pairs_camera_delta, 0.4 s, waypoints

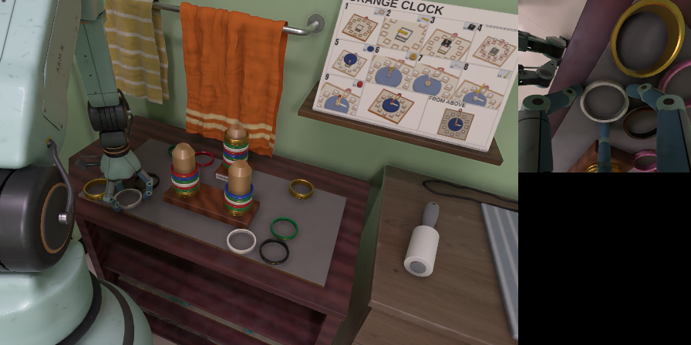R -358 65 885, -8 78 62, 32 -57 76, 73, tips 0 -44 147, 38 22 146, -39 22 146. Base. Camera 1411, 8 -78 -62

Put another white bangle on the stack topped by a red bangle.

position x=+2 y=-14 z=-11 grip=-19 thumb thumb_x=+0 thumb_y=+10 thumb_z=-2 index index_x=-13 index_y=-7 index_z=-3 middle middle_x=+14 middle_y=-7 middle_z=-3 | base forward=+0 left=+0 turn_left=+0.0
